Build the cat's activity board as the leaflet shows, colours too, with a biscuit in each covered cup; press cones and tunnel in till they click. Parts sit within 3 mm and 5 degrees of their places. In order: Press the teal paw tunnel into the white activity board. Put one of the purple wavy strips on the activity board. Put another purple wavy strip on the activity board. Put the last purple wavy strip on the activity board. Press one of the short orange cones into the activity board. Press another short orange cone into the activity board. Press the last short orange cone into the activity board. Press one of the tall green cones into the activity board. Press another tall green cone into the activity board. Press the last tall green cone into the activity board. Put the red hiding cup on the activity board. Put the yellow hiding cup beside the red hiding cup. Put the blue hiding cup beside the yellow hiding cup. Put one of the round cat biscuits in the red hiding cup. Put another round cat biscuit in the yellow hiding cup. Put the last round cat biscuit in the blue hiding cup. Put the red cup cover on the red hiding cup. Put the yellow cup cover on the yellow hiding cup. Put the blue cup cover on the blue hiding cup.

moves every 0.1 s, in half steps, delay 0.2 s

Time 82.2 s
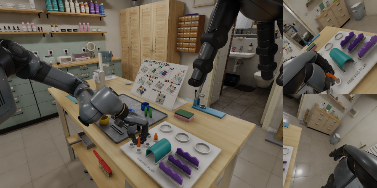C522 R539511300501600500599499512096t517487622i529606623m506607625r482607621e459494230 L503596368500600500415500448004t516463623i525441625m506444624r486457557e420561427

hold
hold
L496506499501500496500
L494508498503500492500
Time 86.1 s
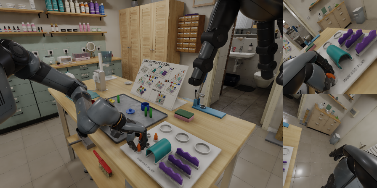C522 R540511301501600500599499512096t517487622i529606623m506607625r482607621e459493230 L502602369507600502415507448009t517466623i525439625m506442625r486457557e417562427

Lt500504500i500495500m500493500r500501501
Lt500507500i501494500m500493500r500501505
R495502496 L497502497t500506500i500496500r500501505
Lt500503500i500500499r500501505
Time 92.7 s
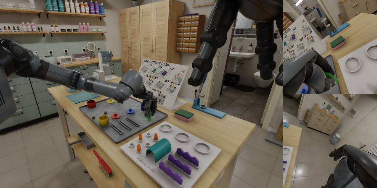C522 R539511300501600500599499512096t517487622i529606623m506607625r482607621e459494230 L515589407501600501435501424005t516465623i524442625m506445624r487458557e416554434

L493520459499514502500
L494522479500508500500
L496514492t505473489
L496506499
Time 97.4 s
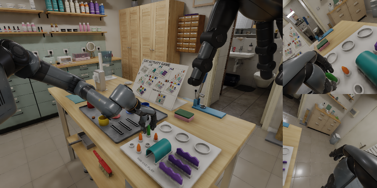C522 R539511301501600500599499512096t517487622i529606623m506607625r482607621e459493230 L513597394505600502426505433023t516473623i525434625m506434624r487460565e415558432

L496440505500496500500t500502500i500498500m500497500
L497432528501486503500
L493434557501478504500r500500501e528472503
L490456579499474502500e511474512
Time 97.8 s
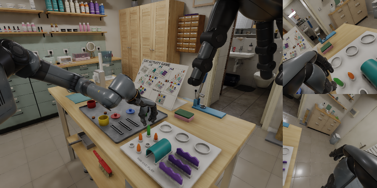C522 R539511300501600500599499512096t517487622i529606623m506607625r482607621e459493230 L513584397504600502429505430025t516474624i525432625m506432624r487460566e417555433

L489480595499472502500e500482513
L488500604499472504500e495488509
L489510602497474501500e496490507
L489520602499474502500e498492506
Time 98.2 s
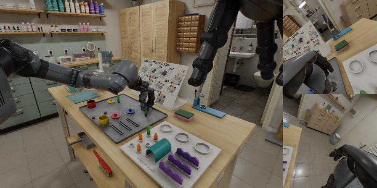C522 R539511301501600500599499512096t517487622i529606623m506607625r482607621e459493230 L512578416502600501444502417027t516475624i525432625m506431624r487460567e414550438

L488526597499474502500
L489528583500476500500
L490530566500480500500
L492528544500486500500
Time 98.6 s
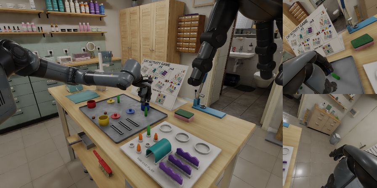C522 R539511301501600500599499512096t517487622i529606623m506607625r482607621e459494230 L510583437500600500461500408027t516475624i525432625m506431624r487460567e408549441

L492524523500490500500
L495514509
hold
hold
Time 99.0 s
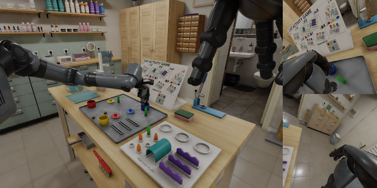C522 R539511301501600500599499512096t517487622i529606623m506607625r482607621e459494230 L509588444500600500469500405027t516475624i525432625m506431624r487460567e407550441

hold
L502512501
L506526502
L506544500
L504556499
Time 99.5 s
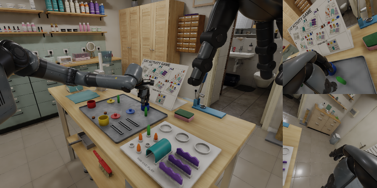C522 R539511301501600500599499512096t517487622i529606623m506607625r482607621e459494230 L510590444500600500469500405027t516475624i525432625m506431624r487460567e408551440

L500548500e530512481
L496534499
L496516501
hold
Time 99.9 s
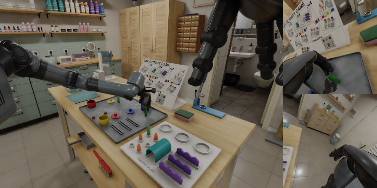C522 R539511301501600500599499512096t517487622i529606623m506607625r482607621e459494230 L512600444500600500469500405027t516475624i525432625m506431624r487460567e409553439

hold
Lt500497500i500503500m500502500
Lt500494500i500505500m500504500
hold
Lt500495500i500505500m500504500
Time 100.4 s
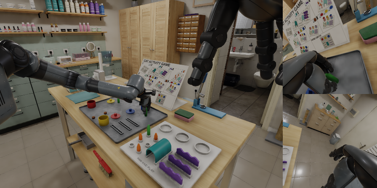C522 R539511301501600500599499512096t517487622i529606623m506607625r482607621e459494230 L512601444500600500469500405025t516474624i525433625m506432624r487460567e408553438

Lt500496500i500505500m500504500
Lt500496500i500505500m500504500
Lt500496500i500505500m500504500
Lt500501500i500501500m500504500
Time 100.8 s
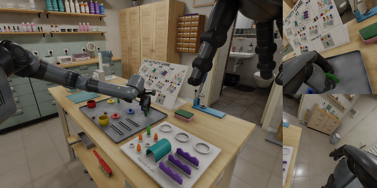C522 R539511301501600500599499512096t517487622i529606623m506607625r482607621e459494230 L512601444500600500469500405013t516468624i525439625m506437624r487460567e408553438

Lm500504501
Lm500504500
Lm500505500
Lt501498500i500501500m500501500
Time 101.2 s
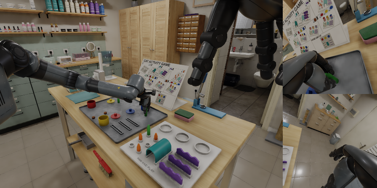C522 R539511301501600500599499512096t517487622i529606623m506607625r482607621e459494230 L512601444500600500469500405011t516469624i525440625m506442625r487460567e408553438

Lt502483495i499508497m500506497r500499498
Lt503473490i499513495m500510494r500500497
L494500498t502477492i499511496
L496490494500502500500t503475490i499513495m500511494r500500497
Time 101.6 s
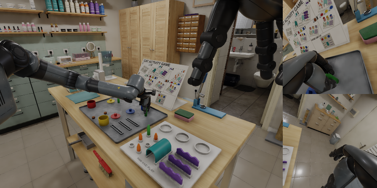C522 R539511301501600500599499512096t517487622i529606623m506607625r482607621e459494230 L512601444500600500469500405007t517467623i525441625m506444625r487460566e408553438

L496478486500506500500t504472488i499515494m500513493r500500497
L496470469500510500500r500500497
L497466453500516500500r500500497
L498460432500520500500r500500497
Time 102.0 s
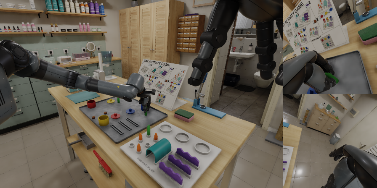C522 R539511301501600500599499512096t517487622i529606623m506607625r482607621e459494230 L511598442500600500466500406005t517465623i525442624m506444624r487460562e408553439

L498456419500524500500e536496487
L497458410499526502500t503473488i499516494r500499498e541496484
L497462410497526501500t504469485i499518492m500515491r500499498e544500481
L497466408498526499500t504470486i499517493m500515492e546502477
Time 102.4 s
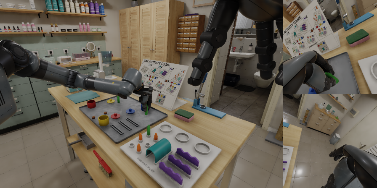C522 R539511301501600500599499512096t517487622i529606623m506607625r482607621e459493230 L512588426500600501451501413005t517465623i525442624m506444624r487460559e410552439

L498470406500526500500t504469485i499518492r500499499
L498472406500526500500t503473488i499516494m500513493
L499476404497524501500r500499499
L499484404497524501500r500499499
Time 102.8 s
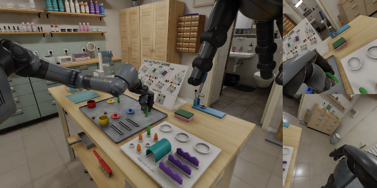C522 R539511301501600500599499512096t517487622i529606623m506607625r482607621e459493230 L512581406500600500434501425005t516464623i525442625m506444624r487458557e416553435

L496494406500526500500i499516493e550502464
L496516412500526500500e541504467
L498540425498524499500
L498558457498516499500t504471487i499517493m500515492
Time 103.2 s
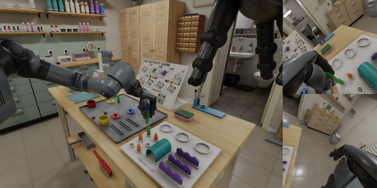C522 R539511300501600500599499512096t517487622i529606623m506607625r482607621e459493230 L512578385500600500421500439005t516465623i525442625m506444624r486457556e423554430

L497564484500508500500t504468484i498519492m500516491
L494552498t504468485
L496536501t503473488i499516493m500514492
L496518501
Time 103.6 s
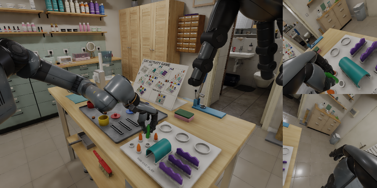C522 R539511300501600500599499512096t517487622i529606623m506607625r482607621e459493230 L512590377499600501415500447005t516464623i525442625m506444624r486457556e422558427

hold
hold
hold
R496500499
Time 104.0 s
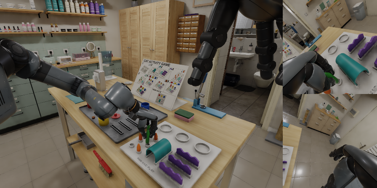C522 R539511301501600500599499512096t517487622i529606623m506607625r482607621e459493230 L512593377500600500415500447005t516465623i525442624m506444624r486457556e421559427

L497500501
hold
L498502499
L498502499
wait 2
L495504496501500496500
L494506494503500492500
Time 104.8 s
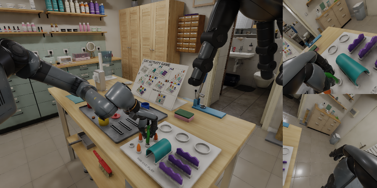C522 R539511300501600500599499512096t517487622i529606623m506607625r482607621e459493230 L512594377500600500415500447005t516465623i525442624m506444624r486457556e421559427

L494508494504500493500
L493508496504500493500
L494508498
L497510503
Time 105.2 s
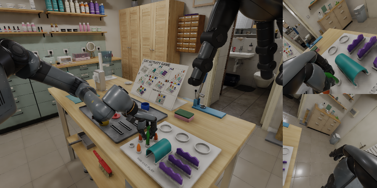C522 R539511300501600500599499512096t517487622i529606623m506607625r482607621e459493230 L512595376505600503415506447005t516465623i525442624m506444624r486457556e420560427

L499510504
L499508504
L497506501
hold
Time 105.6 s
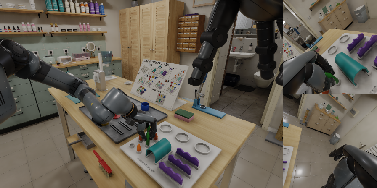C522 R539511300501600500599499512096t517487622i529606623m506607625r482607621e459493230 L512596377505600503415506447005t516465623i525442624m506444624r486457556e420560427

L496506499
L497506497
L497504497
hold
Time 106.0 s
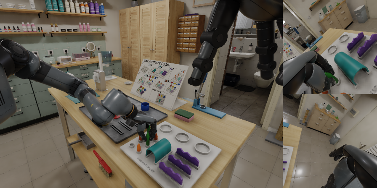C522 R539511300501600500599499512096t517487622i529606623m506607625r482607621e459493230 L512597377505600503415506447005t516465623i525442624m506444624r486457556e419560427

hold
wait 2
L497502497
Le520494492
Lt504472487i499517493
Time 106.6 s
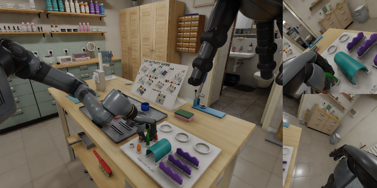C522 R539511301501600500599499512096t517487622i529606623m506607625r482607621e459493230 L512597377506600503415506447005t516465623i525442624m506444624r486457556e419560427

Lt505468484i498519491m500516490
Lt504474488i499516493m500514492
L496502499t505468485i498519492m500517491
L496512499t505465481i498521490m500518489
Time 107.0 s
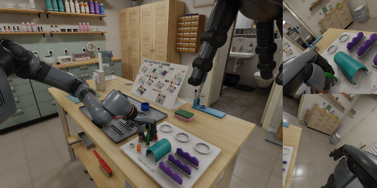C522 R539511301501600500599499512096t517487622i529606623m506607625r482607621e459493230 L512598377506600503415506447005t516464623i525442624m506444624r486457556e420560428

L495522496t506463480i498522490m500519489
L495526496t505466483i498521491m500518490
L494532498t505465482i498521490
L497534497t507462479m500519489
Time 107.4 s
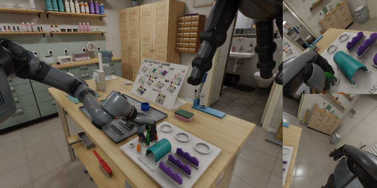C522 R539511301501600500599499512096t517487622i529606623m506607625r482607621e459493230 L512599377507600503416508447005t516464623i525442624m506444624r486457556e419560427

L497530497
L497520497
L497510497
L497500497
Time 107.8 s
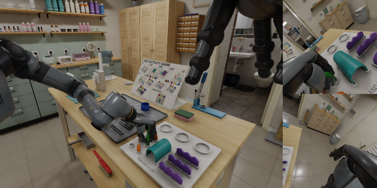C522 R539511301501600500599499512096t517487622i529606623m506607625r482607621e459494230 L512599377507600504416508447005t516464622i525441624m506443624r486457556e419561427

L497494497
L497494497
hold
L497494497
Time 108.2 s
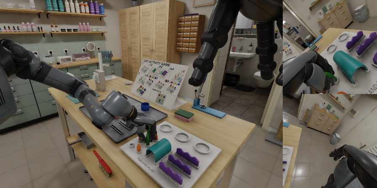C522 R540511301501600500599499512096t517487622i529606623m506607625r482607621e459494230 L512599377505600503415506447005t516464622i525441624m506443624r486457556e419561427

hold
Lt505471487i499516494m500515492
R494500498 L496494499t501490497i500506499m500505498
Lt500501500i500499500m500499500
Lt500501500m500499500
Lt500501499i500499499m500498499
Lt500502499i500498499m500498499
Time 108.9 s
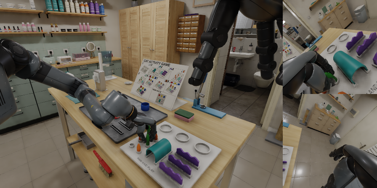C522 R540511301501600500599499512096t517487622i529606623m506607625r482607621e459493230 L512598377505600503415506447009t516466623i525439625m506441625r486457556e419560427

Lt500505500i500495500m500494500r500501502
Lt501506501i501494500m500493500r500501505
Li500496500m500494500r500503506
Li500499500m500498500r500502506
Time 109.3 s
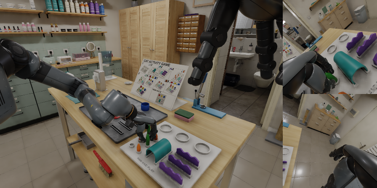C522 R539511301501600500599499512096t517487622i529606623m506607625r482607621e459493230 L512598377506600503415506447018t516470623i525434625m506436625r487458558e419560427

L498500499i500501500r500501505
L498488499r500500504
L498472499
L496454501502498501500e529482495
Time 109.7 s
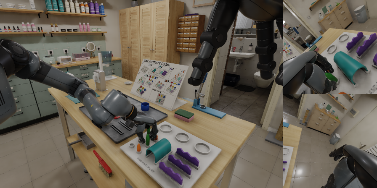C522 R539511301501600500599499512096t517487622i529606623m506607625r482607621e459493230 L512597377506600503415506447022t517472623i525434625m506434625r487460565e420560427

L494442506502494501500t500503500i500497500m500498500r500500501e531478496
L487438533500484500500
L476446566499474502500t500502500i500498500
R494500498 L469462586499468502500
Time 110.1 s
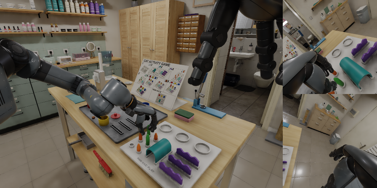C522 R540511300501600500599499512096t517487622i529606623m506607625r482607621e459493230 L511584380506600504419507442026t517474623i525432625m506432625r487460566e421557429

L463476595499466502500
L461488597499466502500e475486525
L461494597499468502500
L460498598499468502500
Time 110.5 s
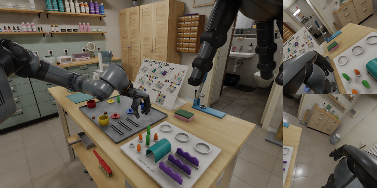C522 R539511301501600500599499512096t517487622i529606623m506607625r482607621e459493230 L504578400504600503435505424027t517475623i525431625m506432625r487460567e413554436

L459500596501468503500
L459502596501466503500
L457504595500466500500e479488512
L456504597500466500500e477486513
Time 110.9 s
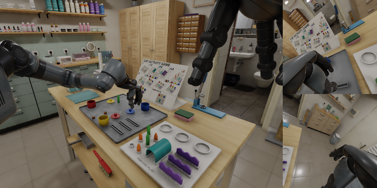C522 R539511300501600500599499512096t517487622i529606623m506607625r482607621e459494230 L495578422502600503456503410027t517475623i525431625m506432625r487460567e401552442

L455506597499468502500
L453508596499468502500
L453510594500466500500
L454510592500466500500
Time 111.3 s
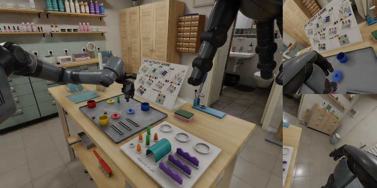C522 R539511300501600500599499512096t517487622i529606623m506607625r482607621e459493230 L486579443501600502480502402027t517475623i525431625m506432625r487460567e390549445

L452512591500468500500e497494503
L450514591500468500500e501492504
L448514590500468500500e506496502
L448516592500468500500e513500500
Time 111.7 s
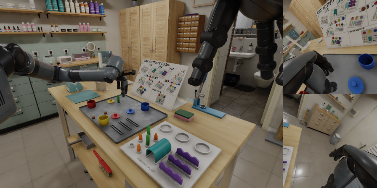C522 R539511300501600500599499512096t517487622i529606623m506607625r482607621e459494230 L477581464500600501505501400027t517475623i525431625m506432625r487460567e382548446

L449518588500468500500e516500501
L456520574500472500500
L463520559500476500500
L471518541500482500500
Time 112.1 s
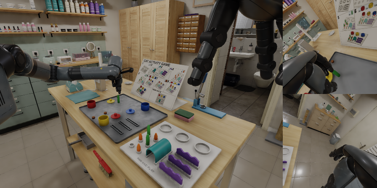C522 R539511301501600500599499512096t517487622i529606623m506607625r482607621e459494230 L467585483500600500528500404027t517475623i525431625m506432625r487460567e378547446

L479516525500490500500
L488510511
L494506500502498501500
hold
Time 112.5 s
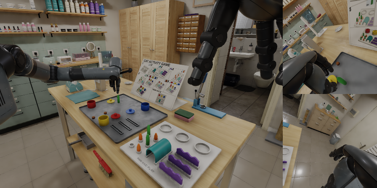C522 R539511301501600500599499512096t517487622i529606623m506607625r482607621e459494230 L463588490500600499537499407027t517475623i525431625m506432625r487460567e378548446

hold
L496506499499504497500
L497512501499510497500
L499522502500516500500
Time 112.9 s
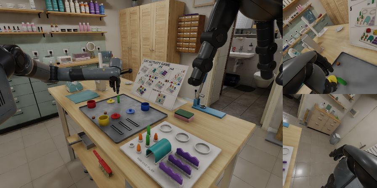C522 R539511300501600500599499512096t517487622i529606623m506607625r482607621e459494230 L463588490500600500536500407027t517475623i525431625m506432625r487460567e378548446

L502530501500520500500
L500540500500518500500
L498544499500514500500
L496540499e526508498
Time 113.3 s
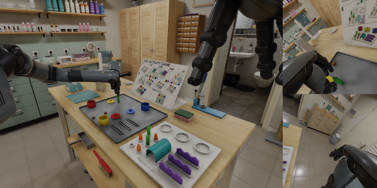C522 R539511300501600500599499512096t517487622i529606623m506607625r482607621e459494230 L464594490500600500524500403027t517475623i525431625m506432625r487460567e375548445

L496532499
L494518498
L495506496499500497500
hold
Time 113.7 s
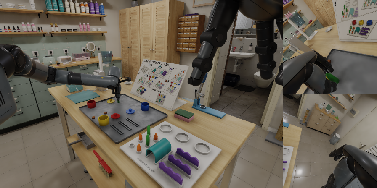C522 R539511301501600500599499512096t517487622i529606623m506607625r482607621e459494230 L464601491500600500521500402027t517475623i525431625m506432625r487460567e375549445

Lt500497500i500502500m500503500
Lt500495500i500504500m500505500
Lt500495500i500504500m500505500
Lt500496500i500505500m500505500
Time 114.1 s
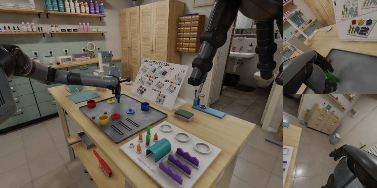C522 R539511300501600500599499512096t517487622i529606623m506607625r482607621e459494230 L464601490500600500520500402023t517473623i525433625m506434625r487460567e375549445

Lt500496500i500505500m500505500
Li500505500m500505500
Lt500496500i500505500m500505500
Lt500496500i500505500m500505500
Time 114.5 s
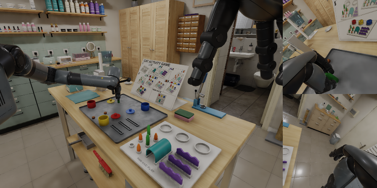C522 R539511300501600500599499512096t517487622i529606623m506607625r482607621e459494230 L464601490500600500520500402012t517468623i525439625m506440625r487460567e375549445

Lt501500500i500501500m500501500
Lt502485495i499507497m500507496r500500499
Lt504469486i499515493m500514491r500500497
Lt505459478i498521491m500519489
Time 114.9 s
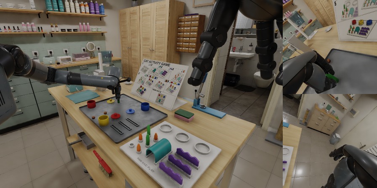C522 R539511300501600500599499512096t517487622i529606623m506607625r482607621e459494230 L464601490500600500520500402009t517467624i525441625m506443625r487460567e375549445

L496500499t505462479i498520491r500500497
L499492491500502500500i498521490m500519489r500500497
L502484482500506500500i498522490r500500497
L512482464500510500500t506464481r500500497
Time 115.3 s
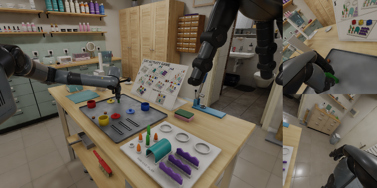C522 R539511301501600500599499512096t517487622i529606623m506607625r482607621e459494230 L465600490500600500520500402005t516463622i525441625m506443624r487460563e375549445

L521484446500516500500
L529486427500520500500r500499497
L534488412500524500500e545510498
L534488406500526500500e547510499
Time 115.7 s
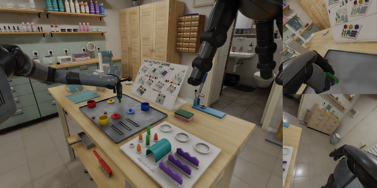C522 R539511301501600500599499512096t517487622i529606623m506607625r482607621e459494230 L470596479500600500509500400005t516463622i525441625m506443624r487460560e375549445

L531490407498524499500m500520488r500499498e549512498
L530492407498524499500
L530492407498526499500
L528492406498526499500
